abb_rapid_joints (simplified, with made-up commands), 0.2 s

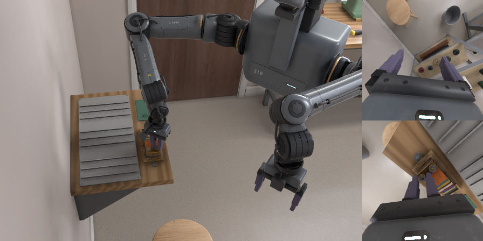R joints 90 62 -111 116 -71 -10 -47, 388 -319 71, 0 0 -100, 18 -98 0, 21. L joints 135 14 -137 69 -77 51 132, 584 219 412, 0 0 -100, 0 100 0, 94. Torso joints 589. Base. Camera 1282 328 1331, -60 -37 -71, -56 83 5
T_ROB_R: MoveAbsJ [90.0,61.7,-111.4,116.4,-70.7,-9.5,-46.9], v10, fine, tool0;
T_ROB_R: g_MoveTo 21.1;
T_ROB_L: MoveAbsJ [134.7,14.3,-137.2,69.3,-77.4,51.3,132.2], v10, fine, tool0;
T_ROB_L: g_MoveTo 94.0;
Set_torso [588.6];
Set_base [0.0,0.0,0.0];

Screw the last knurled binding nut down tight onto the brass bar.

T_ROB_R: MoveAbsJ [92.0,61.4,-113.9,116.8,-69.7,-9.0,-75.8], v50, fine, tool0;
T_ROB_L: MoveAbsJ [134.7,14.2,-137.3,69.2,-77.4,51.4,132.1], v10, fine, tool0;
Set_base [-0.2,0.0,0.0];
